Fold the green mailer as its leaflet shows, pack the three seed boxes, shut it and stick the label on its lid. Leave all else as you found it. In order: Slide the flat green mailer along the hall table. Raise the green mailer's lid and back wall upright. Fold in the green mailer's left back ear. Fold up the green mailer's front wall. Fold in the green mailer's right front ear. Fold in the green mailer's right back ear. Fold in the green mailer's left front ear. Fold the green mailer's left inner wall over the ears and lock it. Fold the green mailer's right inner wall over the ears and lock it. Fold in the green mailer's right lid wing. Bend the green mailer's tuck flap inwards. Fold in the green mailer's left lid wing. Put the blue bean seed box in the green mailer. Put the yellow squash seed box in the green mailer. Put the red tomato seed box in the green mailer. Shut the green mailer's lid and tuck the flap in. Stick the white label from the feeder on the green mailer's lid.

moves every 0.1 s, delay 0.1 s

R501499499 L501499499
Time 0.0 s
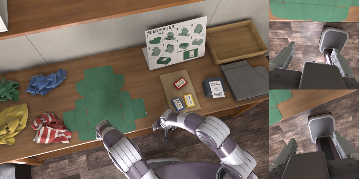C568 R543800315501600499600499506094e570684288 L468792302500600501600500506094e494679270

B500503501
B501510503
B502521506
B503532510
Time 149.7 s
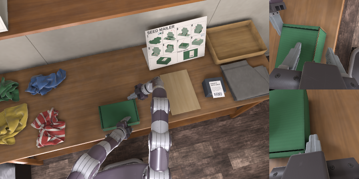C568 R493831369426565481475500597000e532747330 L495819328534577554521550416065e453721260

L500485500
hold
hold
hold
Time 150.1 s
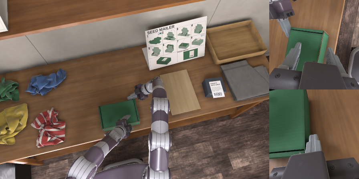C568 R493831369426565481475500597000e532747330 L495812328534577554521550416065e452716257

hold
hold
L501499499
hold
hold
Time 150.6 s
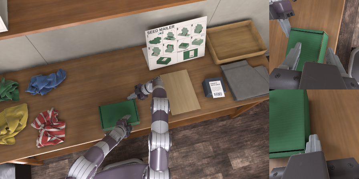C568 R493831369426565481475500597000e532747330 L496812329534577554521550416065e452716257

R501497500 L497499499500500500491
R509485504 L484497504499501499500
R517472508501500499500 L471496508498501497500
R523466510503501499510 L464497509496502496491
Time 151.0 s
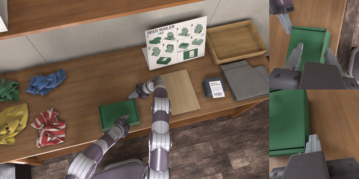C568 R496827371426565482476500597000e533746329 L491811330536577553521549415056e452713260

R534464507508503497507 L457497512496502496500
R547463503514505494500 L449496514495502495490
R556465499519507491500 L444495515495502495500
R560470495521508489509 L443495516495502495491
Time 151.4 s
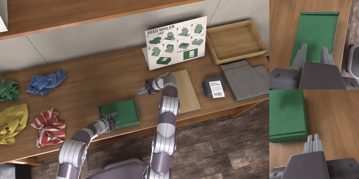C568 R512813374429571496481486597004e541731325 L472810336543577547522541412037e444706273

R563475493523508488500 L443495517495502495500
R565479494524509488505 L443496518495502496491
R567487495524509488500 L443496518496502496500
R569495496524509488504 L442495518496502495491
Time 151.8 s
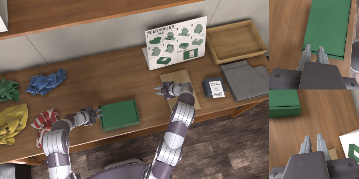C568 R539803372443576531489456589018e551711311 L448808343550577539521533408019e427705283

R569504497523509489500 L442495517495502495500
R568511498522508489504 L443496517495502496490
R568516499521508489500 L444496517495502496500
R568518499521509490504 L446495516496502496500
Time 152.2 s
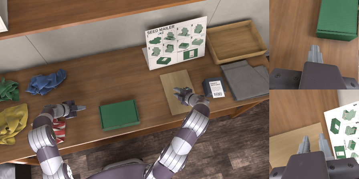C568 R564805372457570558491433574026e563711301 L427806349556576533520525405000e411711288

R567518499521509490500 L464497510497501497500
R564517498520509490500 L486499504
R543511498514506493500
R518504498
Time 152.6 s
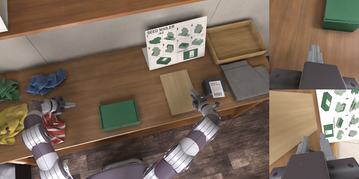C568 R594813372475552582487415550030e576725297 L411805354560575527520519404000e401719290

hold
hold
L499499499
hold
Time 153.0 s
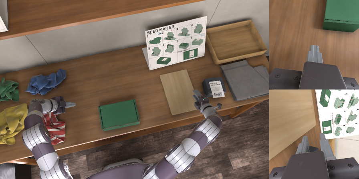C568 R596813372477550583486413548030e579728296 L411805354560575528520520404000e402719290

hold
R501499499 L501499499
L500499500
hold
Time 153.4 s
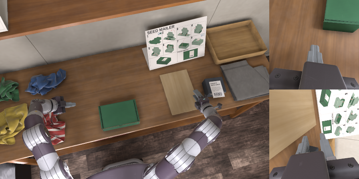C568 R596813372477550583487413548030e579728296 L412805354560575528520520404000e402718290

hold
R499499499
B499497500
B494488500
B487476500
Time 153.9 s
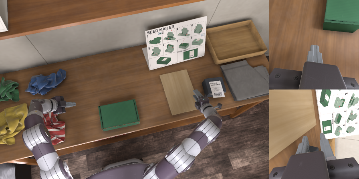C568 R596813372477550583486414548030e579728296 L412805354560575528520520404000e402719290

B481463500
B477453500
B474448499
B474447499
